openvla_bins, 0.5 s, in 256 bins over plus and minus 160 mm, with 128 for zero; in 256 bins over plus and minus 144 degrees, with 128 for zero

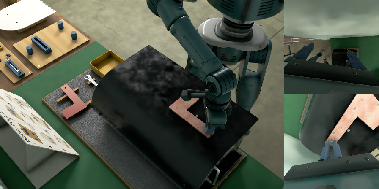R 206 101 986, 1 64 77, 0 -77 64, 12. L 427 -66 716, 27 75 60, -87 46 -19, 110. Base. Camera 1106, 0 -64 -77

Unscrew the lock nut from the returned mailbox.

128 128 127 128 92 86 0 128 128 128 128 128 128 255 128 128 128
